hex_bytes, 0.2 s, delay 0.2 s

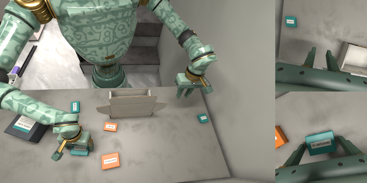R -209 660 68, -2 96 -26, -100 0 7, 98. L 252 523 284, 1 98 -19, -100 -1 -10, 30. Base. Camera 685, 7 87 49, 100 -8 0

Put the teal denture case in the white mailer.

7FF8068027FA7FB7FE238800800800800800800BA6800800800
